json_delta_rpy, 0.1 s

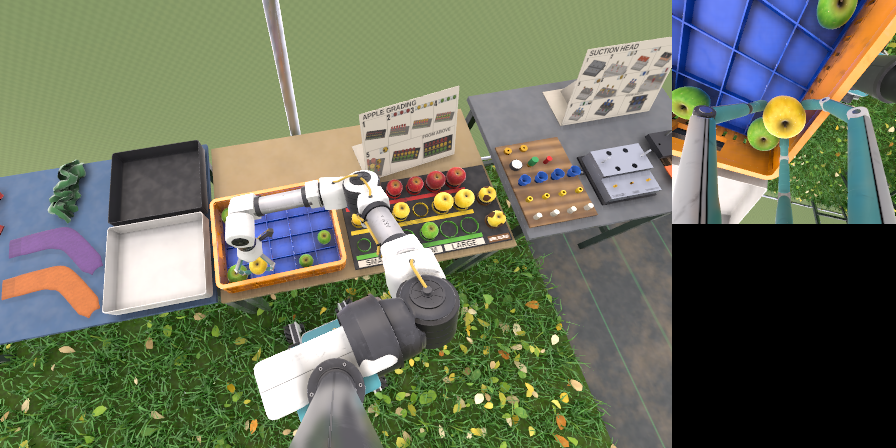R 395 125 112, -7 8 -99, -97 21 9, 57, tips 0 -34 198, 30 18 199, -30 18 199. Base. Camera 29 -25 1252, 33 -14 -93, -39 -92 0

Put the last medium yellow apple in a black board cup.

{"arm": {"position": {"x": -0.3, "y": -1.8, "z": 3.6}, "rotation": {"roll": -0.2, "pitch": 0.0, "yaw": 0.0}, "grip": 0.24}}
